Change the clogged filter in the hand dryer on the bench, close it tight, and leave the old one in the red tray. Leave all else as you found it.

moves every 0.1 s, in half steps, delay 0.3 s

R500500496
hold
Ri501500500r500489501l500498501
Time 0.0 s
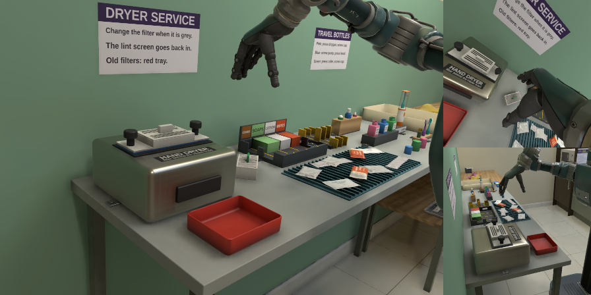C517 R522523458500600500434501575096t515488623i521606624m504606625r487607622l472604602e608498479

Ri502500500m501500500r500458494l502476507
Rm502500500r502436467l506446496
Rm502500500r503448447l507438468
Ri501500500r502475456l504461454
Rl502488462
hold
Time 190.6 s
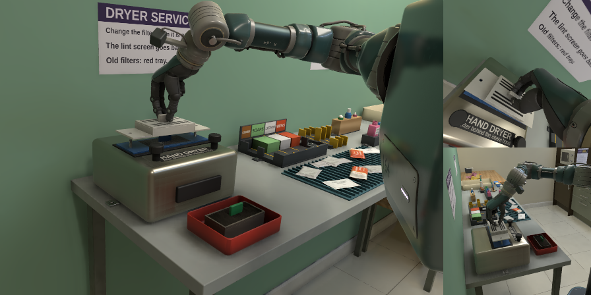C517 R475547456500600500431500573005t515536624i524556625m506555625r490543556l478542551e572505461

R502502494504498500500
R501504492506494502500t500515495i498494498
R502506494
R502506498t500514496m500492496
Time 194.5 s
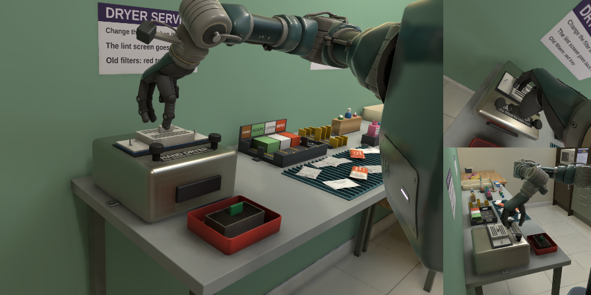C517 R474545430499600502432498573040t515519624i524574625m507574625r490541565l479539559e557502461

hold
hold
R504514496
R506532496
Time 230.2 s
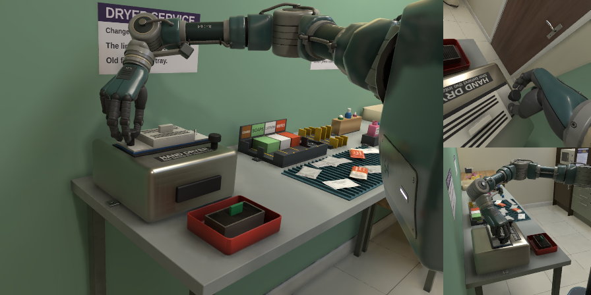C517 R458554441500600500500500400037t515521624i524573626m506573625r490540564l478540557e536498455

R506496498500376500500
R504498498500378500500e434480448
R504498500502378500500l501500501e453460455
R504496500502378500500l501499501
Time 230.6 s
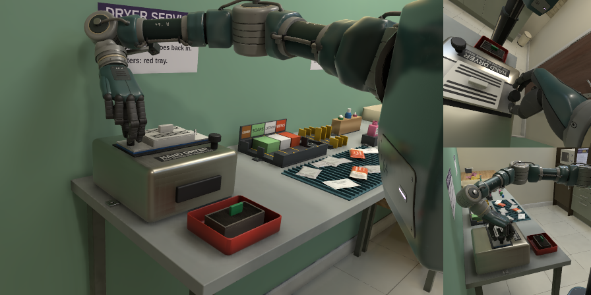C517 R458554440499600498576499435037t515521624i524573626m506573625r490540566l478540559e517498444

R506496502502376500500e493460484
R504498502500378500500
R504498502500378500500
R502498500500378500500
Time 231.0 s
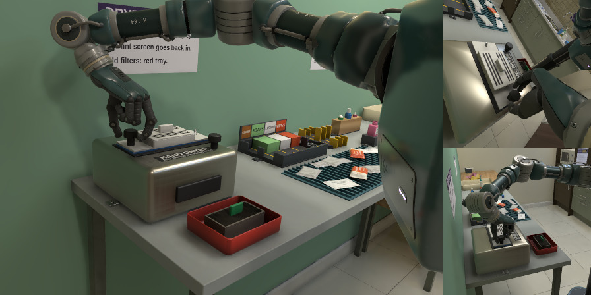C517 R459554440500600499600500503037t515521624i524573626m506573625r490540566l479539560e512490439

R502498500500378500500
R502498500498378500500
R502498500498378500500
R502500498500378500500
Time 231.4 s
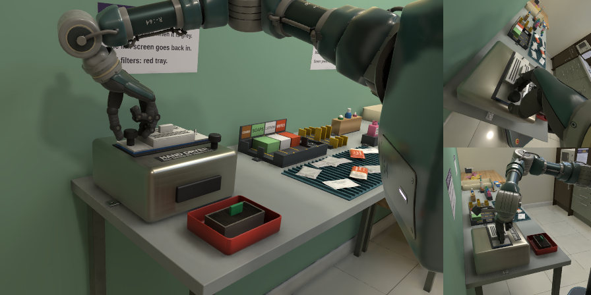C517 R459554441500600500563500578037t515521624i524572626m506572625r490540566l479539560e519485443

R500500498500380500500m500502501e598532556
R500498498500380500500m500501500
R500498500500380500500
R500498498500382500500
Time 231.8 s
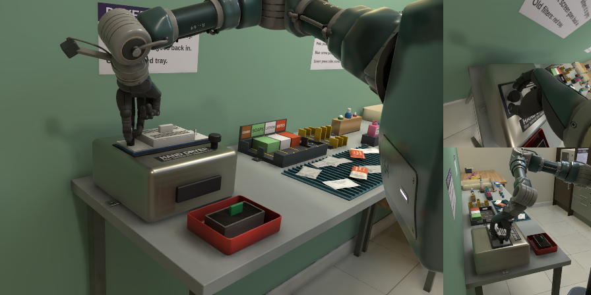C517 R459554441500600500473500596037t515521624i524572626m506573625r490540566l479539560e535486452

R500498498500388500500
R500498498498402500500
R498496500498438502500
hold
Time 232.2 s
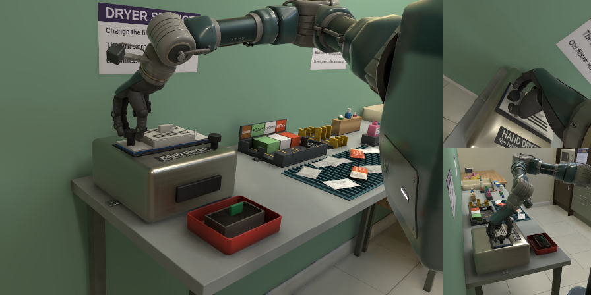C517 R459554441501600501416500555037t515521624i524572626m506573625r490540566l479539560e555494460

R500500498500496500500
R502500498
hold
hold
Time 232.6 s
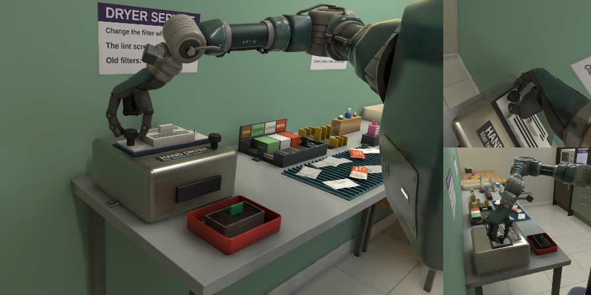C517 R458554441500600500405500530037t515521624i524572626m506573625r490540566l479539560e560497461

hold
Rt500502500i500496499m500498500
Rt500504500i500494499m500495500
Ri500494500
Rt500503500m500495500
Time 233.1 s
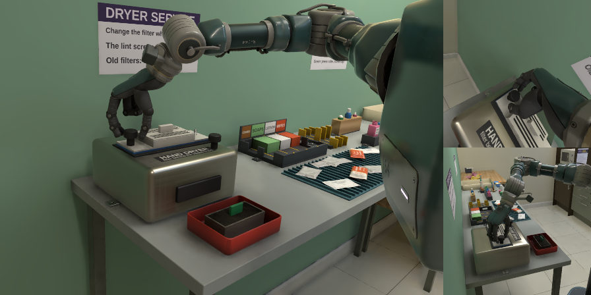C517 R458554442500600500405500530037t515521624i524572626m506573625r490540566l479539560e560497461

Rt500503500i500496500m500495500
Ri500495500m500495500
Rt500503500i500495500m500495500
Rt500498500i499500500m500495500
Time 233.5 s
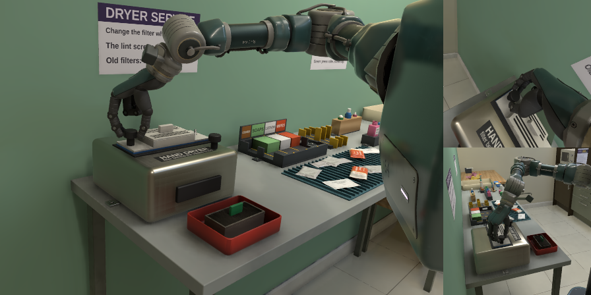C517 R458554442500600500405500530027t515525624i524566625m506567625r490540566l479539560e560497461

Rm500495500
Rt500501500i499497499m501500500
Rt501515497i499491498m500495497r500500499l500500499
Rt502525493i498486496m499490495r500500497l500500497
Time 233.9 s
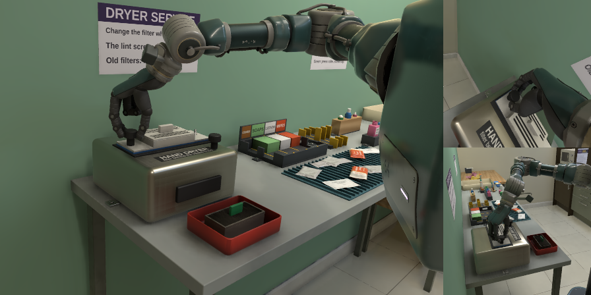C517 R458554442500600500405500530024t515524624i524564626m506562626r490540566l479539560e560497461

R504498496500506500500t502522494l501500497
R504500496500542500500t502524492i498486495m499489495r500500497e482502499
R504500498500580500500i498485495r500500497l501501497
R504500498500606502500t503525491i498484494m500488494
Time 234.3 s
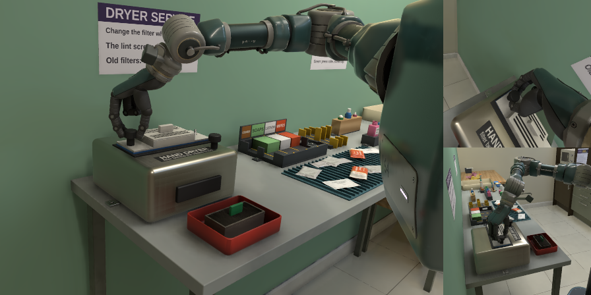C517 R458554442500600500405500531020t515527624i523563626m506561625r490540563l479539557e560497461

R504500496502618502500t504529489i497482493m500487494r500500497
R502500496502622500500t505532487i497480492m500486493r500500497l500500498
R502500496502624500500l500500498e387476457
R502500498502624500500r500501498l500500498
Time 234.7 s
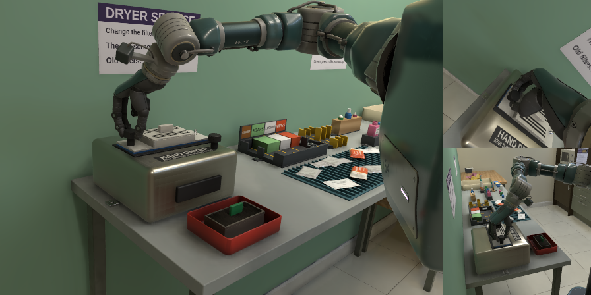C517 R459554441500600499435500576019t514528624i524563625m506560624r490540561l479540555e547494458

R502500498502624500500t507532487r500501498l500501498e405488450
R502500498500624498500e414484448
R502500498500624498500e426484449
R502500498502624500500t509532487r499501499l500501499e437488452
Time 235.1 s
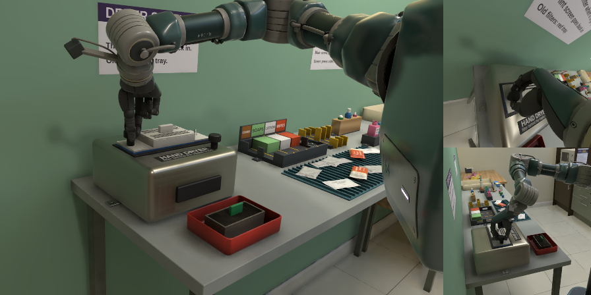C517 R459554441500600500525500597018t512528624i526561625m506560624r491541558l479540552e527491449

R500500498502624500500
R500500498502624500500
R500500500502624500500t510532486r500502500e475524484
R500500500502624500500
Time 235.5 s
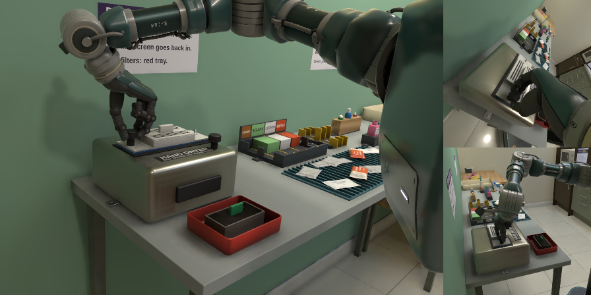C517 R459554440500600500590500545018t512528624i526562625m506560624r490541556l478542551e514489440

R500500500502624502500
R502500502502624502500t510532487i494480492
R502500502502624502500
R502500502502624502500
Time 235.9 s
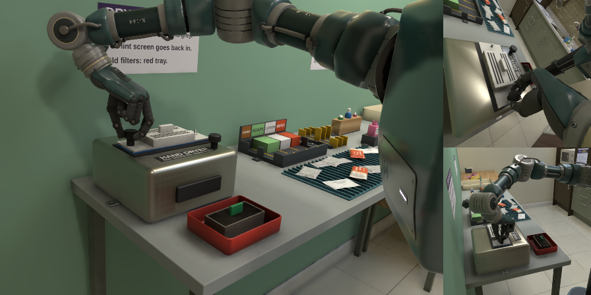C517 R458554440501600500596500472018t513528623i526562625m506560624r490543556l478542551e512493439

R502500502502626502500
R504500504502626502500m500488495
R504500504502626504500
R504500502502626504500e615494545
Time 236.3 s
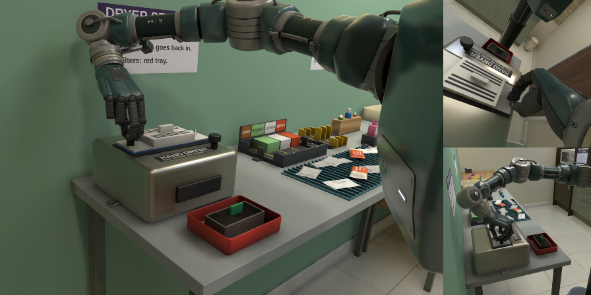C517 R458554440501600501543500409018t514528624i523563625m506560624r490543556l478542551e524495449

R504500502502626504500
R504500502502616504500t511533487m499486494
R504500502502602504500
R502500502502590504500
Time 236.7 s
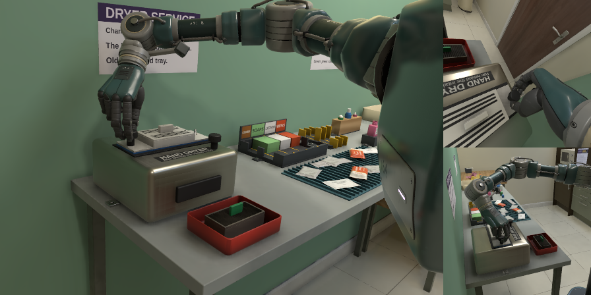C517 R458554441501600500459501409019t513528624i523563625m506561625r490543556l478542551e546494458

R502498502500560504500t515532487m499484493
R502498502500528504500
Rt518532486
hold
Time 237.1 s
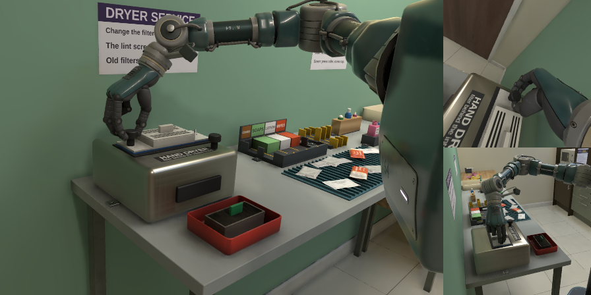C517 R458554441500600499410500456018t508529623i523562625m506562625r490543556l478542551e559495460

Rt520533486
Rt512519494i498489496m500491496
R500496502t501502500i500499500m500499500
R500496502502504500500t500499500i500501500m500501500
Rt500498500i499502500m500501500
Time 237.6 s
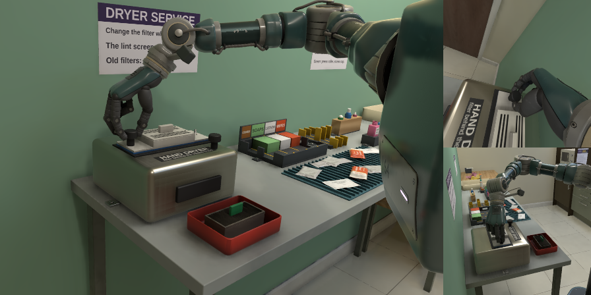C517 R458554441500600499409499458018t508529623i524562625m506562625r490543556l478542551e560495460

R500496502t501498500i499501500m500501500
R502494500t500497500i499501500m500502500e502508502
R502484500t503493500i500507499m500508499r500499502l500499501
R502466498500498500500t505493501i500511499m500510500r500498506l500498505
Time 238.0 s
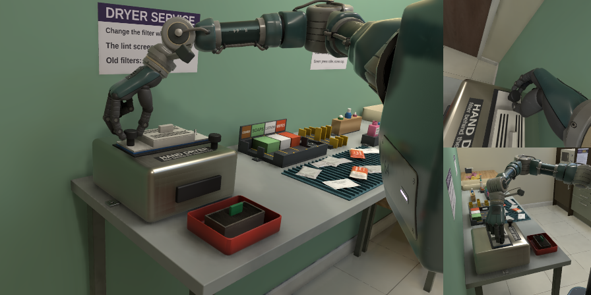C517 R458554441500600500409500459023t508527623i523565626m506564626r490543556l478542551e560495460

R504454500500488500500t505495501i500510499m500508500r500499504l500498504
R510458499500472500500t504498501i500504500r500497504l500500505
R518474501500450500500r500498504l501499504
R524488504500426498500t502500500l501499504
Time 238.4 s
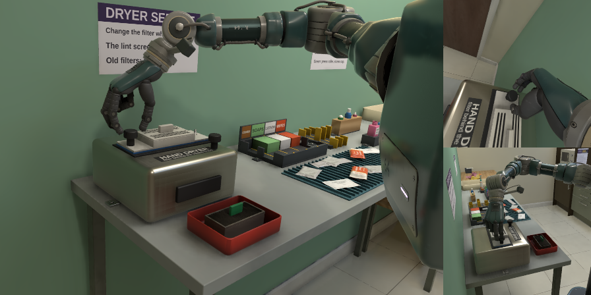C517 R458547442500600500411500455041t513519624i523576625m506574625r490542561l478540555e560495460

R530496506498406498500
R535500508498390498500r500501502
R539500507498380498500e423490483
R539498507498376498500e416488477
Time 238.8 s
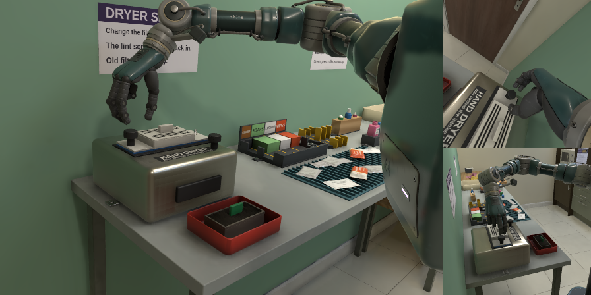C517 R463545443500600500439500421040t515519624i523575625m506575625r490539565l479539559e555495460

R539496507498374498500e418486473
R541498509498374498500e428486473
R541498509500376498500e442486476
R541496509500376498500e459480479
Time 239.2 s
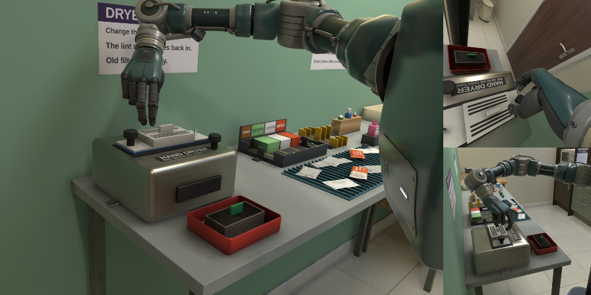C517 R470545445499600500518500402040t515519624i523575625m506575625r490540566l479539559e541493456

R541496509500376498500e475460480
R541498509502374498500e491448483
R541496509502374498500e509454491
R541496509502376498500e530472504
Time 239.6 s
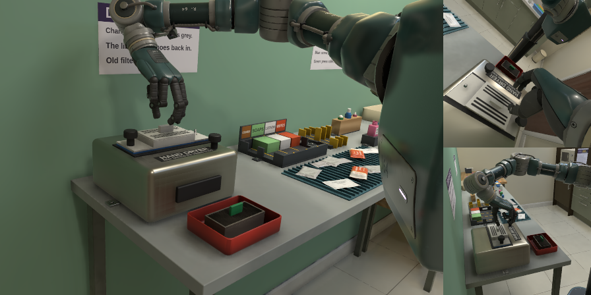C517 R477545447499600499587500450040t515519624i523575625m506575625r490540566l479539559e533488452

R539496511500376498500e549486515
R539498509500376500500e566498522
R539498507500376500500e586518530
R539496507500376500500e607540535
